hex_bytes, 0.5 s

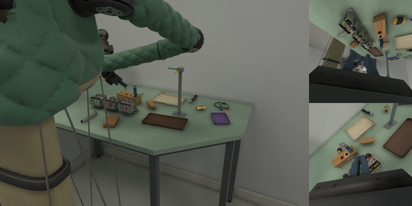R -184 476 1359, 56 68 47, 53 14 -83, 6. L -317 398 1576, 21 75 -62, 95 0 31, 30. Base. Camera 658, -1 40 92, 100 1 0

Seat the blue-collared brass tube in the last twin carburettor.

6198509348A78D1788F63804807801800800800B92800800800
